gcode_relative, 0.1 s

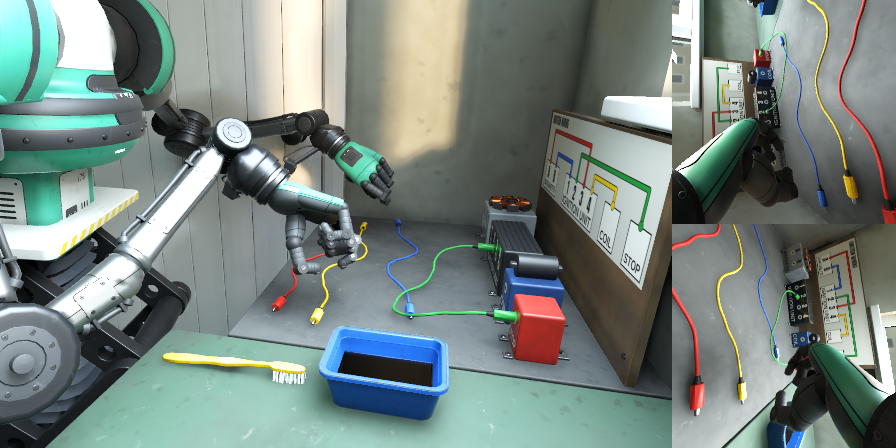R 397 -80 73, 24 -48 -84, 92 40 4, 14, tips 17 26 106, 17 67 108, 7 44 74, -10 40 66, -21 39 59. L 524 263 82, 62 26 -74, -35 94 4, 15, tips 17 -26 107, 17 -68 108, 6 -44 74, -10 -40 66, -21 -39 60. Base. Camera 362 -631 329, 7 95 -32, 100 -7 1

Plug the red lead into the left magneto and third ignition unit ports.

T1 G91 G1 X-13.1 Y5.4 Z-5.0 A-0.1 B0.1 C-3.6 S14.7
T2 G91 G1 X-9.8 Y15.4 Z-5.8 A-0.7 B-0.2 C3.3 S15.0
